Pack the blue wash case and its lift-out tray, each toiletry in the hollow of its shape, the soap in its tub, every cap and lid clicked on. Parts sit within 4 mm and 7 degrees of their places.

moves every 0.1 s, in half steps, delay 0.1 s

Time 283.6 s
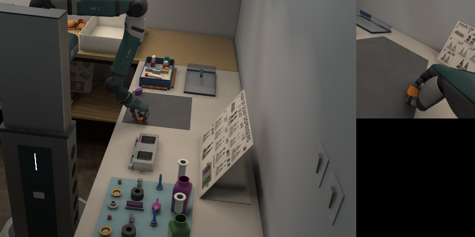C530 R480748672502596529600500491011t515528624i516566625m506544571e469612661

R497504499512514498500i501490498m500500497
R497504497525528494500m500500497
R494506494539540490500
R494508494548544485500t501509498m500500497
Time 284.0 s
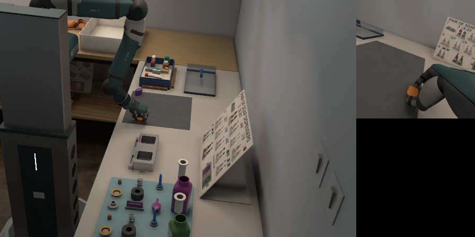C530 R480748672511591541597500476011t514528624i515565626m506544567e469616661

R494508494548540481500
R494506494540530481500m500500497
R494504495527518487500
R499502498505502496500
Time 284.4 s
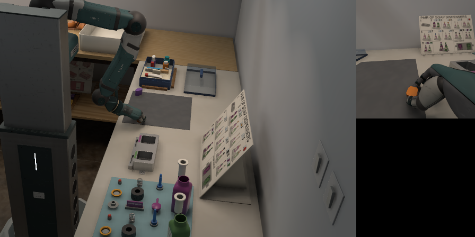C530 R479748672533572561588500453011t515528624i515565626m506544564e469630660

R503500501483490505500m500501499
R506496505469478514500
R506490505462472518500
R505474503471478513500
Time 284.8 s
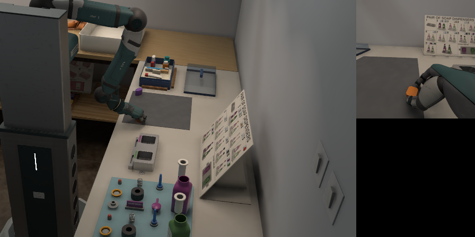C530 R479748672523582553592499462012t515528624i515565625m506545563e469627660

R503456501485488507500
R501430502495494504500
R501412502
R498416501
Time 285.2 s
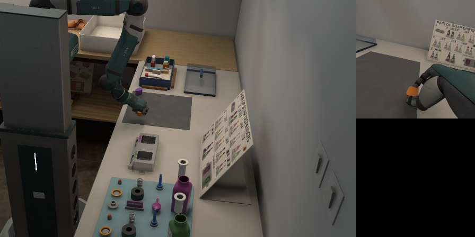C530 R480737672515588546595500470012t515528624i515565625m506545563e469611660

R498432501500500500500
R501458502
R501482502
R501494502
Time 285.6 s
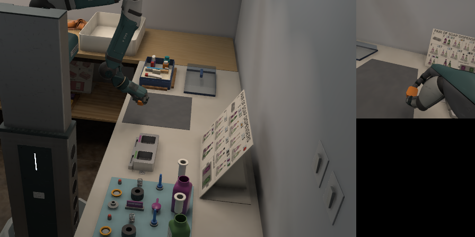C530 R479724672514588545595500470012t515528624i515565625m506545563e467595659

hold
hold
hold
B502500500
B509500499
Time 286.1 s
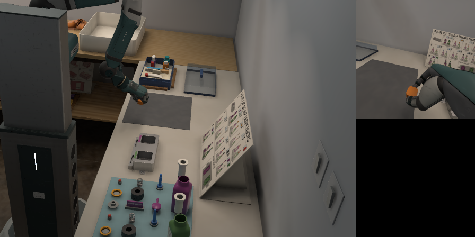C530 R479724672514588546595500470012t515528624i515565625m506545563e467594660

B519500499
B529500499
B538500498
B547500497
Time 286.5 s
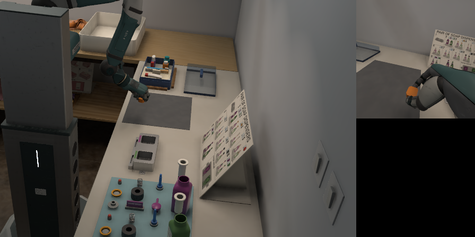C530 R480724679515588546595500470012t515528624i515565625m506545563e467594667

B554500497
B560500497
B564500496
B568500496
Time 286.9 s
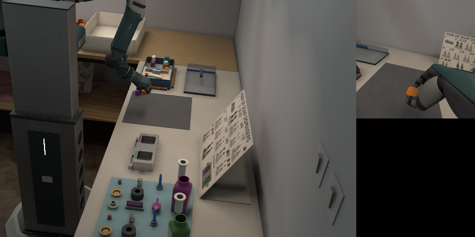C530 R482724700515588545595500469012t515528624i515565625m506545563e469594688

B569500496
B570500496
B568500496
B564500496
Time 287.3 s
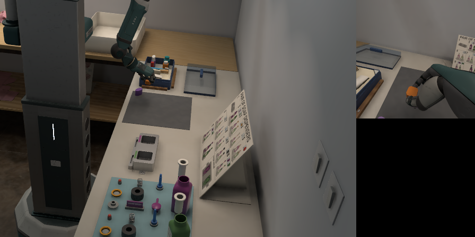C530 R485724729515588545595500468012t515528624i515565625m506545563e472594717

R499500498 B559500496
B553500497
B546500498
B539500498
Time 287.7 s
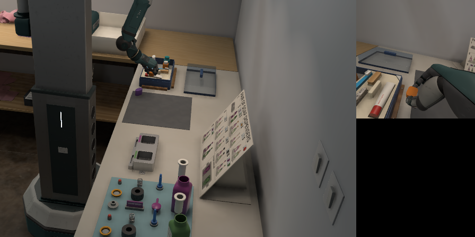C530 R488724754516588545594500467012t515528624i515565625m506545563e475595741

B529500498
B519500499
B509500500
hold
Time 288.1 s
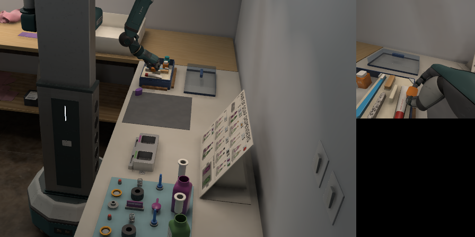C530 R490724766516588545594500466012t515528624i515565625m506545563e477595754

hold
hold
hold
hold
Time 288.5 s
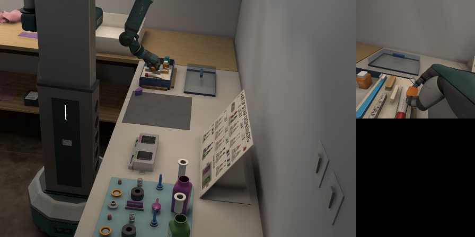C530 R490724766516588545594500466012t515528624i515565625m506545563e477595755

hold
R504486511500498500500
R511474530502494499500t502515496i502486496
R523474562504488499500t502518495i503482494
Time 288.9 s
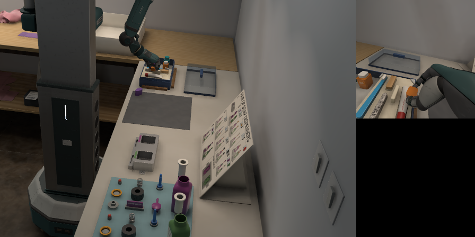C530 R490723767516588545594500467012t515528624i515565625m506545563e476593755

R535484594506482498500t502519495
R544492616506480498500
R546498622508480498500
R543504619508482498500
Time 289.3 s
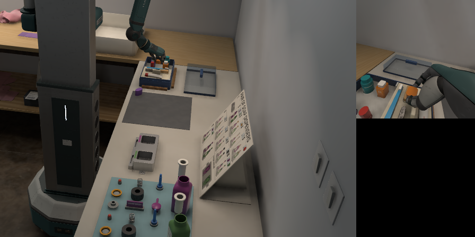C530 R497719785511586550598500478011t515529624i516565625m506545563e471588766

R537514606506486498500
R526526578506490498500
R517534547
R507526521502498499500
